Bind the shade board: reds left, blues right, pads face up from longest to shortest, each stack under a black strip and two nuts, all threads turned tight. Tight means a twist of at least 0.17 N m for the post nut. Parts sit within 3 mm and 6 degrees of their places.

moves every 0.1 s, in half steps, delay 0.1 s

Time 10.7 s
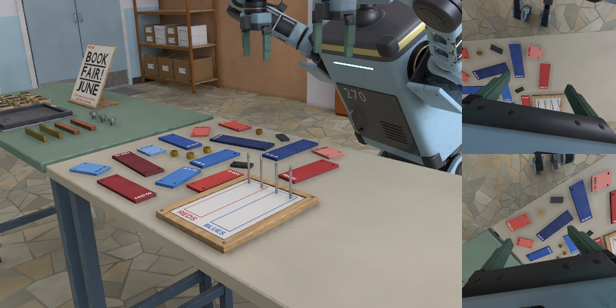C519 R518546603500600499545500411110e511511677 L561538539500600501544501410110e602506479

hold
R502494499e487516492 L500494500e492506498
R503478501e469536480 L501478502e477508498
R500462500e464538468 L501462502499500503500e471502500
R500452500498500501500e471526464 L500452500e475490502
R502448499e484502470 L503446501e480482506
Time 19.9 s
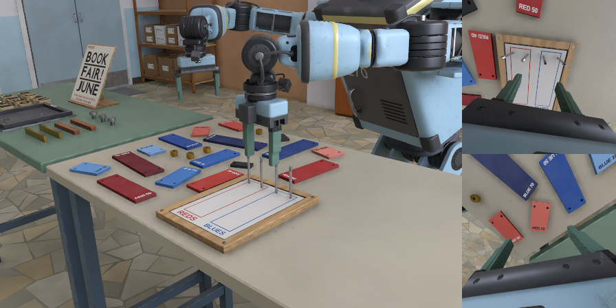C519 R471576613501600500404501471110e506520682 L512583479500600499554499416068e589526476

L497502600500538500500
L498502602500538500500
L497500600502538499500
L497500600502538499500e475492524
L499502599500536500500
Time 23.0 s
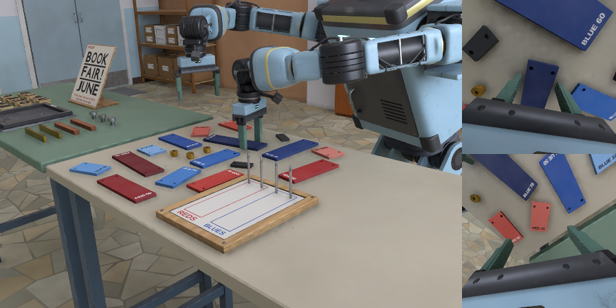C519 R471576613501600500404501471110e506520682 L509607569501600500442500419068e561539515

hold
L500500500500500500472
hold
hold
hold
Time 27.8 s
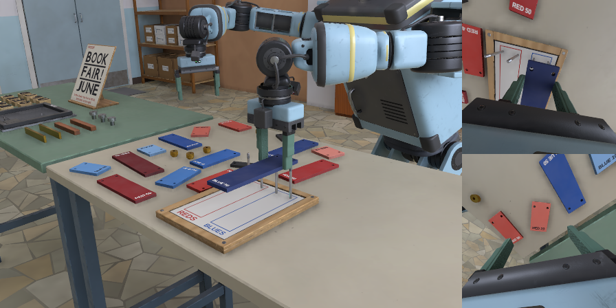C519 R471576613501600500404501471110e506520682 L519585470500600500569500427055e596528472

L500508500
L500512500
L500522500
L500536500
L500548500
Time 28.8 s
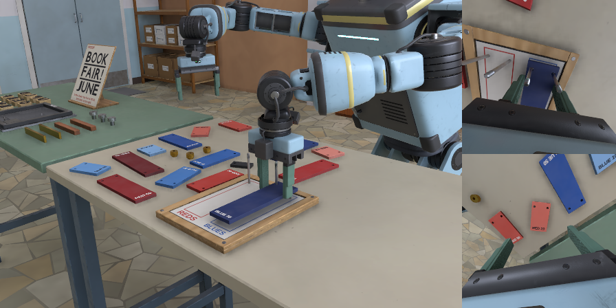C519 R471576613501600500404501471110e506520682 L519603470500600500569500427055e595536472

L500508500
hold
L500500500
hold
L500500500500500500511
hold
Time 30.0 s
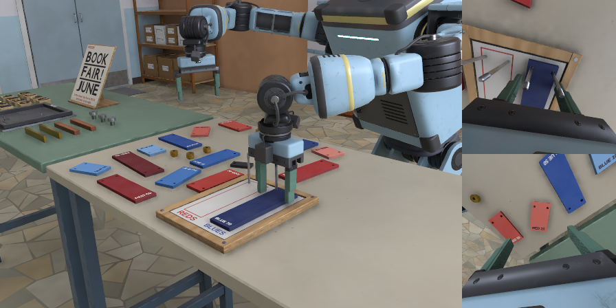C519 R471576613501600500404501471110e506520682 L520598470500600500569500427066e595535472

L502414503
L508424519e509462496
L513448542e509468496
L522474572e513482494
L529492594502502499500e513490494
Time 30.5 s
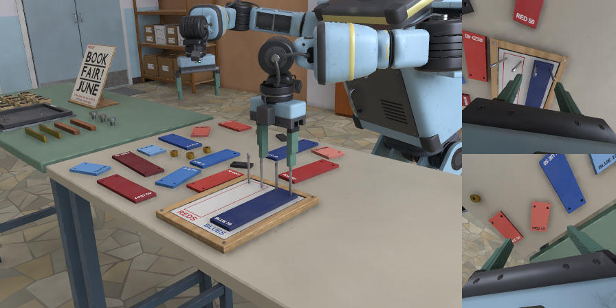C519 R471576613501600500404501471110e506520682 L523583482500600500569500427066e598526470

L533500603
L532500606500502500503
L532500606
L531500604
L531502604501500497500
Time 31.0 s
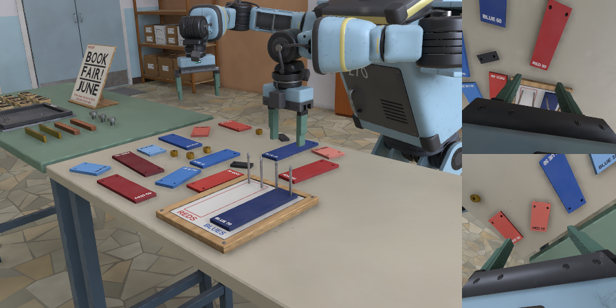C519 R471576613501600500404501471110e506520682 L530583508499600499568500426069e597525471

L531502604e468490521
L531500604502502499500e465486526
L531500604
L532506606
L532510606
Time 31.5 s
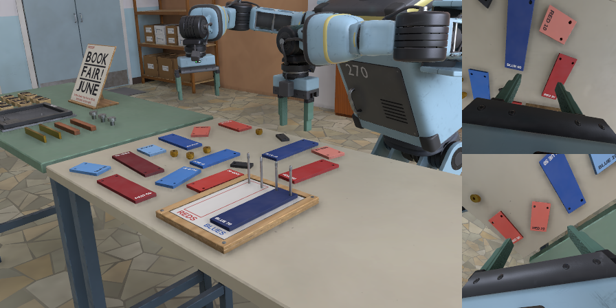C519 R471576613501600500404501471110e506519682 L540584540500600500567500426069e587523479

L530518603
L528530596500502500500
L527550583e453518548
L520566566
L511560538
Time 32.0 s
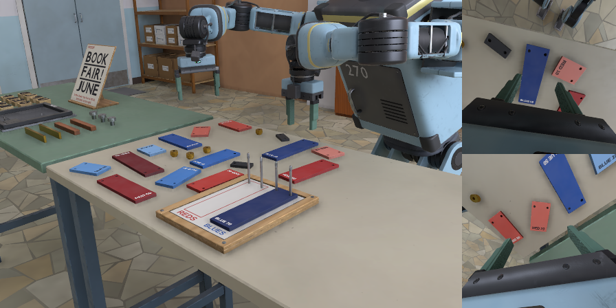C519 R471577614501600500404501471110e506520682 L546594562500600499566500425069e573528492

L503546515
L501528502
L500512500
hold
hold
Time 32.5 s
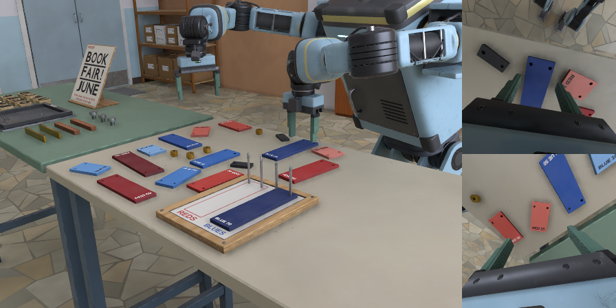C519 R471576613501600500404501471110e506520682 L546601564500600500566500425069e572532494

L498510501
L498520504
L499524503
L499524503
L498518501
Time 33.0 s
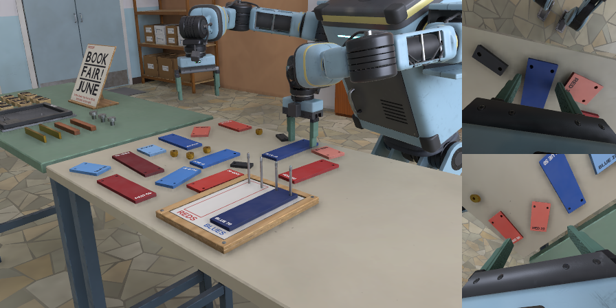C519 R471576613501600500404501471110e506520682 L546606565500600499566500425069e571535494

L500510500
hold
hold
L500500500502500499471
hold
hold
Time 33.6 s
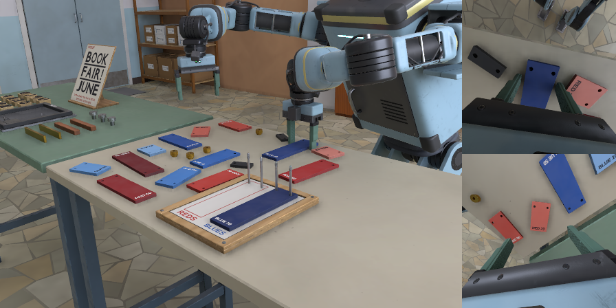C519 R471576613501600500404501471110e506520682 L546607565500600500566500425061e572536494

hold
hold
hold
L500492500
L500476500
L497450492e504464492
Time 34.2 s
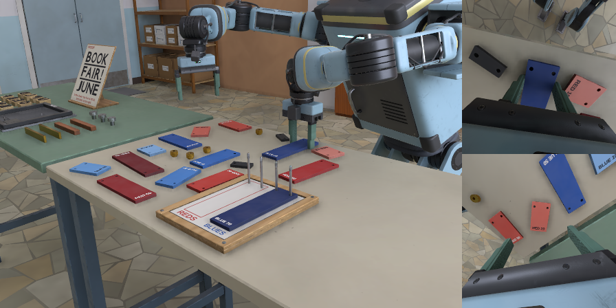C519 R471576613501600500404501471110e506520682 L546604564500600500566500425055e572535494

L492426477
L486420454
L478432431
L472452415498498501500
L468466406
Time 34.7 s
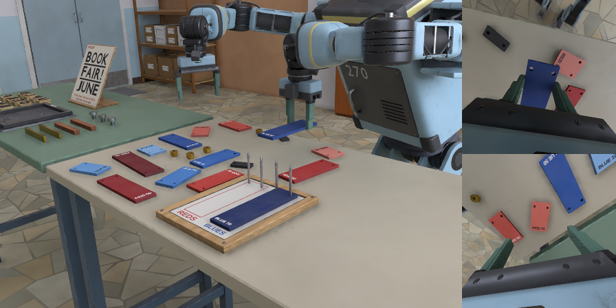C519 R471576613501600500404501471110e506520682 L541587550500600500567500426055e580525484

L468478401
L467486400e547492462
L467492400e541496468
L465496398e535502474
L465500398e529508478
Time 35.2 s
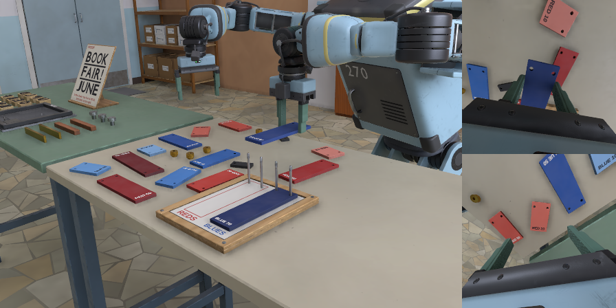C519 R471576613501600500404501471110e506520682 L532583519500600500567500426055e592524474

L464498399e525502483
L468502401e517506489
L467498400e512504492
L467502400e507504496
L465498398e500504500
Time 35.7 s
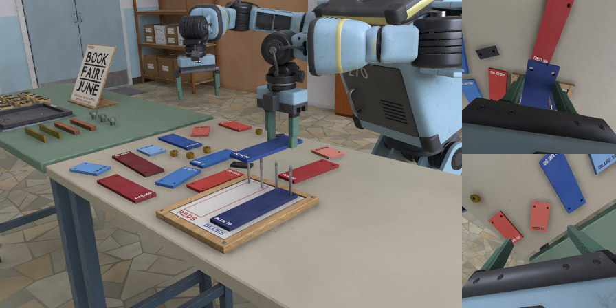C519 R471577613501600500404501471110e506520682 L524584494501600500567500426055e597526471

L465496398499498503500e495500503
L466500402
L469500415
L477500433
L484500458
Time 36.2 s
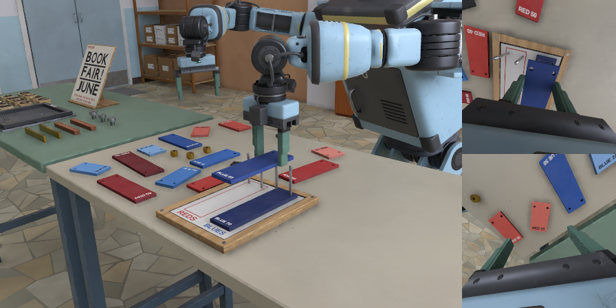C519 R471576613501600500404501471110e506520682 L516584469500600501568500426055e593527474

L491498479
L496498493
L499500498
hold
L500500500
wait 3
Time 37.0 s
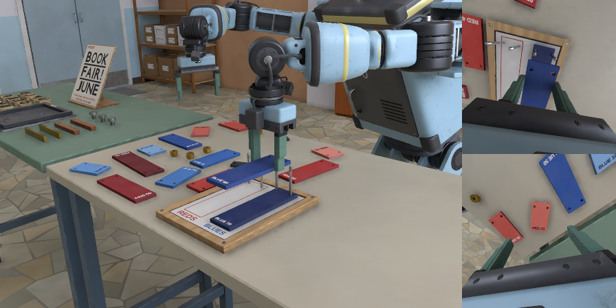C519 R471576613501600500404501471110e506520682 L515583466500600500568500426055e591527475

hold
L508502509
L517502515
L519502514
L516504513500498500500
L510504508
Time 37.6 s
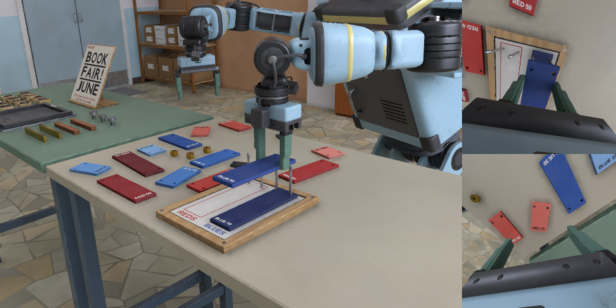C519 R471576613501600500404501471110e506520682 L519584469500600500568500427055e595527472

L503504505
L501504502
L500506500
L500508500
L500512500
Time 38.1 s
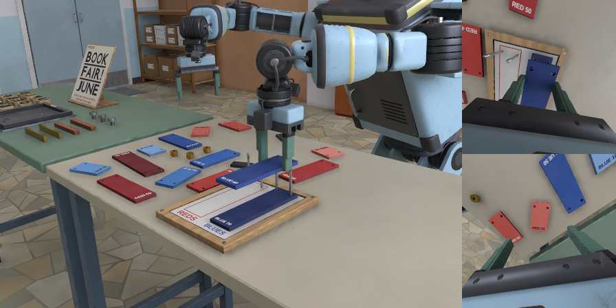C519 R471576613501600500404501471110e506520682 L519586470500600500568500427055e596528472

L500522500
L500532500
L500542500
L500546500e500516500
L500546500e497514502
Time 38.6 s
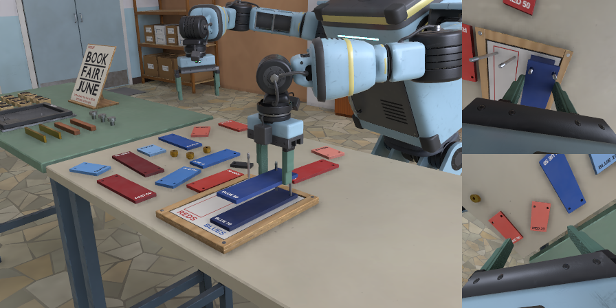C519 R471576613501600500404501471110e506520682 L519595470500600500568500427055e595532472

L498540501
L500530500
L500518500
L500506500
hold
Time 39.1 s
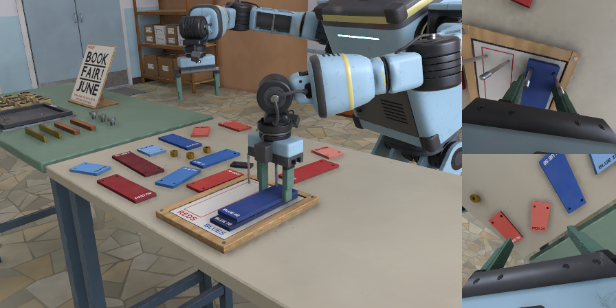C519 R471576613501600500404501471110e506519682 L519602470500600500568500427055e595535472

hold
L500500500500500500511
hold
hold
hold
R496500498501500502460 L500492500
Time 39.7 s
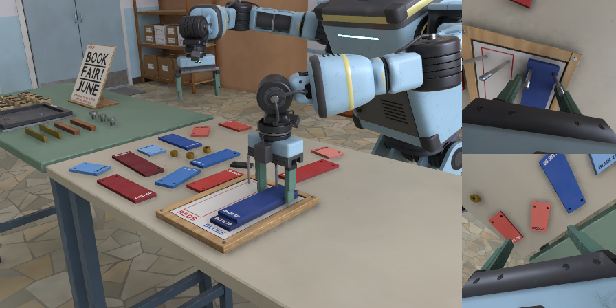C519 R471576613501600500404501471110e506519682 L519602470500600500568500427066e595535472

R488500493499500503460 L500480500
R484500491498500501462 L500456500500502500500
R483502489 L501430502500504500500
R487502492 L502414503500510500500
L504414509500520500500e504456499
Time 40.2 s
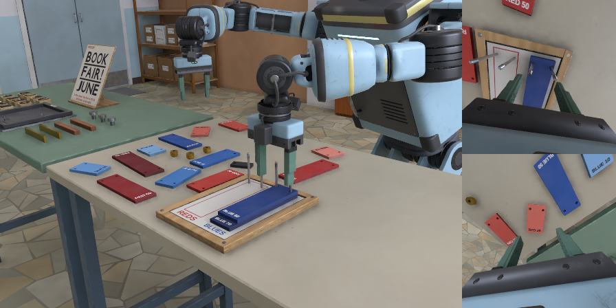C519 R468577611500600500404500471068e505520679 L520586471500600500564500423066e596529471

L504430514500526500500
L506454516499530498500
L507478517499534498500
L506492516500534500500
L507498514500530500500
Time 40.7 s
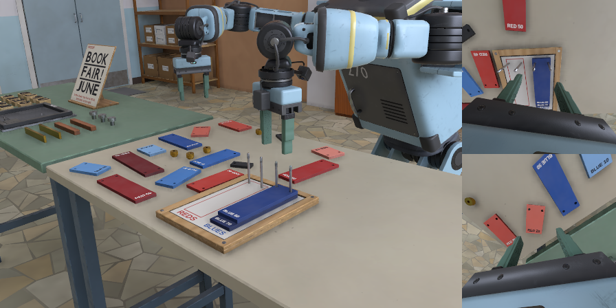C519 R468577611500600500404500471068e505520679 L521577475500600500541500409066e597524471

L504500514500526500500
L502500511500518500503
hold
hold
hold
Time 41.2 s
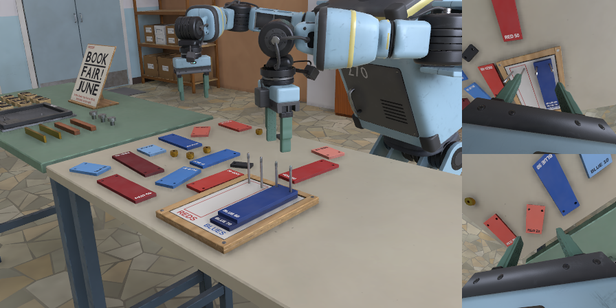C519 R468577611500600500404500471068e505520679 L522576477500600500528500404069e598524471

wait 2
B503500504
B514500516
B528500533
B541500548
B550501558
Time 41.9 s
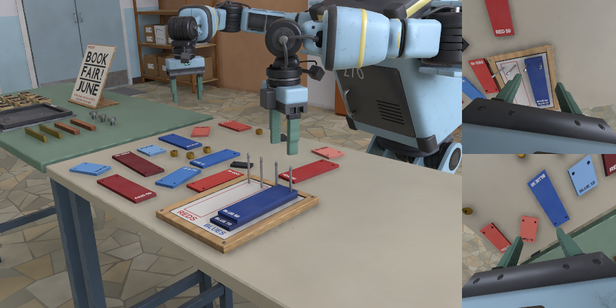C519 R458576592500600499408499462068e489520663 L524576463500600499537499407069e600524464

B556501564
B556501566
B552501562
B544501552
B533501539
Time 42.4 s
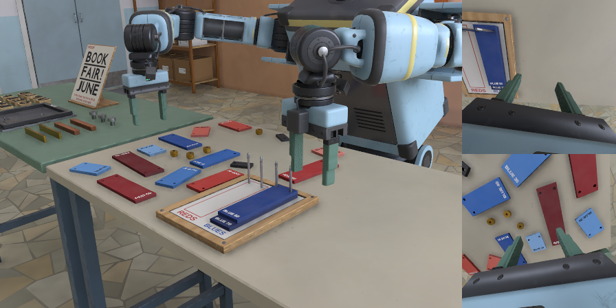C519 R440577538500600500419500442068e455520614 L535577428500600500557500418069e609524447

R503496505 B519500523
hold
hold
hold
hold
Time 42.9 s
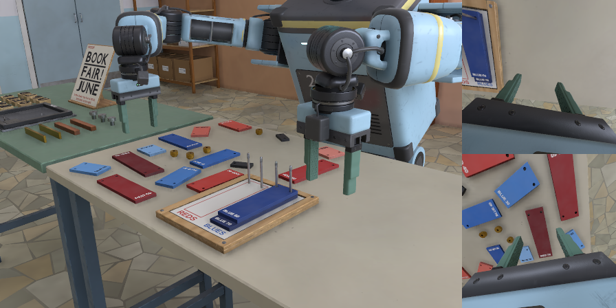C519 R440576530500600500421500438068e450520606 L538576424500600499561500420069e611524445

hold
hold
hold
hold
hold
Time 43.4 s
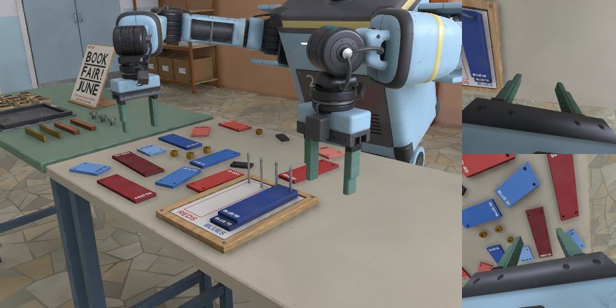C519 R439577530500600500421500438068e450520606 L538576423500600500561500420069e611524445

hold
R501516504
R501534509500502500500
R500564507
R499582506
